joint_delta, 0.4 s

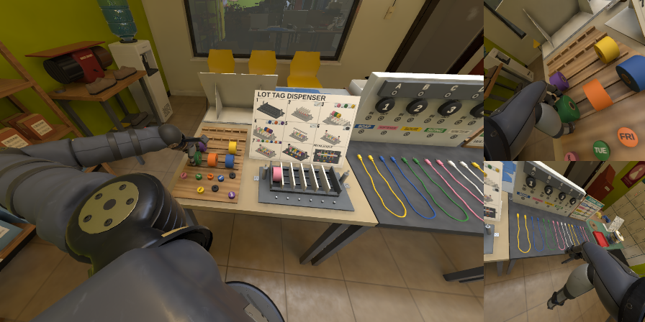R joints 110 55 -72 103 -99 95 -133, 532 -256 365, 0 0 -100, 100 0 0, 96, tips 15 -12 123, 21 106 124, 4 106 125, -13 107 122, -28 104 102. L joints 96 120 -111 125 45 -58 64, 312 563 47, 0 0 -100, -72 -69 0, 32, tips 14 -16 125, 17 -85 126, 6 -42 70, -10 -39 63, -22 -39 58. Torso joints 628. Base. Head 46 45. Camera 106 58 541, 49 50 -71, 72 -70 0

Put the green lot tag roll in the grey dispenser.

R496502499504498496502500 L514505622525602399438485t499480496i500521498m500499495r500499495l501499496 T504 B500500500 E499500
